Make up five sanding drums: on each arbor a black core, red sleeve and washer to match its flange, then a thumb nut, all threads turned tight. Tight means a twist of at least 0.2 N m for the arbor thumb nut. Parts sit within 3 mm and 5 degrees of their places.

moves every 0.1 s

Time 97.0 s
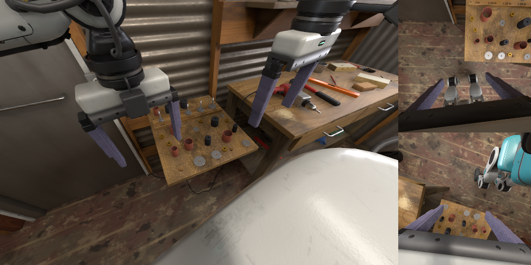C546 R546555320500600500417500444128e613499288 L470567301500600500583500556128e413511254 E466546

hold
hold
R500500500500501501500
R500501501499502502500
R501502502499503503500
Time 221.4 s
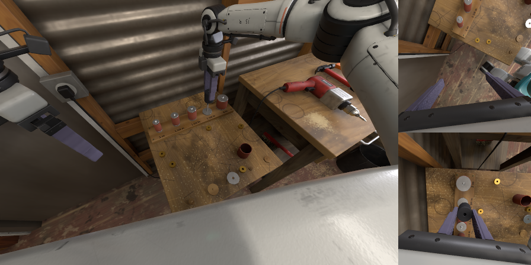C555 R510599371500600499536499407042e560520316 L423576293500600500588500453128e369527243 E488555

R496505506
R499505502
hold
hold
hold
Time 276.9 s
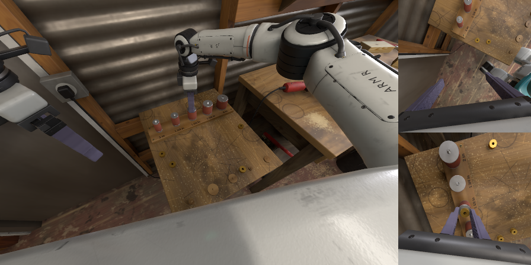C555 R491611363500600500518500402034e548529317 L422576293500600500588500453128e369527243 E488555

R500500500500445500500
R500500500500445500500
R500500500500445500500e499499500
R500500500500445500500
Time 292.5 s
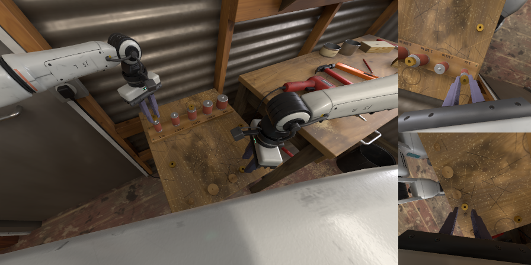C555 R542616297500600500505500600039e615529294 L452608343500600500440500420025e406533284 E488555

L500505500500511500500
L500504500500517500500
L500503500500518500500
L500503500500515500500
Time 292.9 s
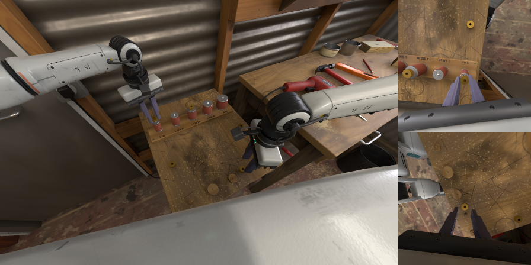C555 R542616297500600500505500600039e615529294 L452609343500600500423500437025e406534284 E488555

hold
L499502500500502500500
hold
hold
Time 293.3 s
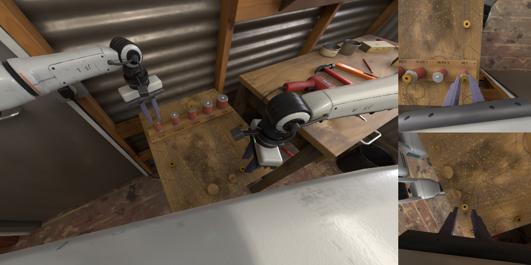C555 R542616297500600500505500600039e615529294 L452610343500600500420500440025e406535284 E488555

R500498500500493500500
R500497501500486500500
R500499500500487500500
R500502500500492500500
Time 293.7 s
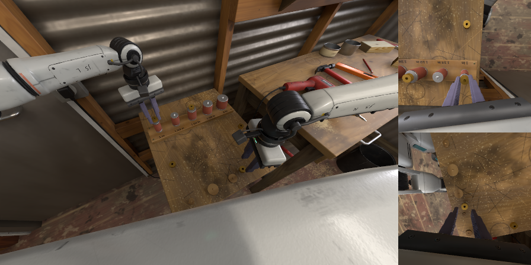C555 R542616297500600500490500599039e615528294 L452610343500600500420500440025e406535284 E488555

hold
hold
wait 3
R500519500e495504505
R500537500
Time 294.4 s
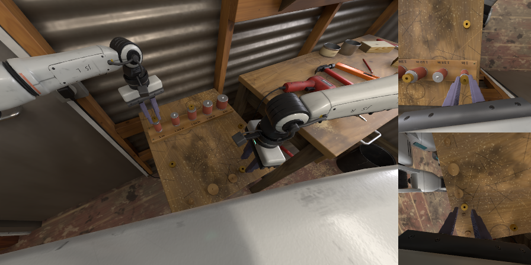C555 R542617297500600500488500599039e614529295 L452610343500600500420500440025e406535284 E488555

R500535500
R500522500
R500513500
R500508500
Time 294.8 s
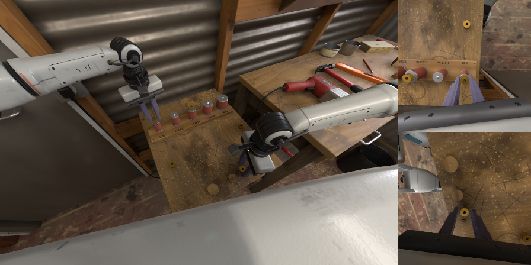C555 R542631297500600500488500599039e612534298 L452610343500600500420500440025e406535284 E488555

R500504500
hold
hold
R500500500500500500475
hold
